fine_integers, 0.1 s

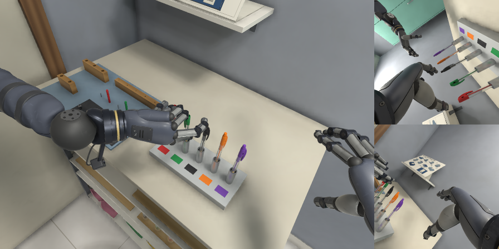R 536 -258 240, 55 48 -68, 51 45 73, 96, tips 15 -12 123, 21 106 124, 4 106 125, -13 107 122, -28 104 102. L 512 29 199, 99 7 -15, -7 100 0, 88, tips 15 4 124, 24 -98 126, 6 -100 125, -10 -40 66, -21 -39 59. Base. Camera 214 -182 553, 58 38 -72, 61 -79 8
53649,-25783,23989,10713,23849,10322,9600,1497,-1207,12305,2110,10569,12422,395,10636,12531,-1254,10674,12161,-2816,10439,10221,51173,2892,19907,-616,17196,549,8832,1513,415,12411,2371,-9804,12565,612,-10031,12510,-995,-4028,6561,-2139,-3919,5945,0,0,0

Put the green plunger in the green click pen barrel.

53647,-25785,23995,10710,23848,10321,9600,1492,-1200,12307,2112,10562,12425,393,10631,12533,-1256,10666,12164,-2816,10434,10224,51378,4223,20397,-1085,17913,466,6655,1512,-956,12439,2374,-8690,12537,613,-8852,12508,-1001,-4029,6559,-2067,-3940,5962,14,3,-1
